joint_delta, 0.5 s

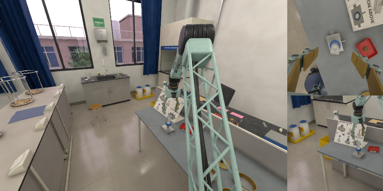R joints 36 41 89 0 50 168, 722 -499 254, 1 -1 -100, -40 -92 0, 110. Torso joints 165. Camera 61 166 829, 80 -44 -41, -48 -88 0

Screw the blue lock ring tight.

R500490484500532500500
